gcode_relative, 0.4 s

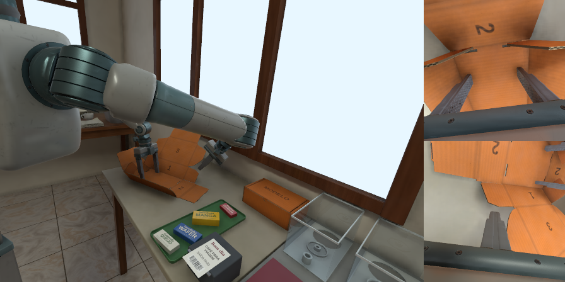R 707 -190 70, 4 60 -80, 3 80 60, 0. L 572 51 16, -1 -17 -99, 100 -4 0, 100. Base. Camera -207 -639 556, 87 38 -31, 42 -91 7

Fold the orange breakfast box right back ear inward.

T1 G91 G1 X-54.7 Y13.7 Z-9.9 A-1.2 B-5.6 C-4.1 S0.0
T2 G91 G1 X0.4 Y-0.1 Z-0.1
